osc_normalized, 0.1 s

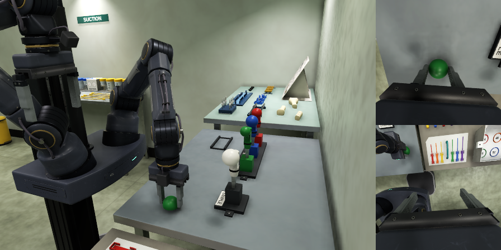R 271 -331 1159, 0 0 -100, 0 -100 0, 110. L 434 -128 824, 0 1 -100, 100 0 0, 50. Base. Camera 769 -735 1294, -38 87 -31, 92 39 -4

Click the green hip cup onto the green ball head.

[0.000, 0.000, 0.000, 0.000, 0.000, 0.000, -1.00, 0.023, 0.028, 0.115, 0.022, 0.004, 0.000, 0.27, 0.000, 0.000, 0.000]
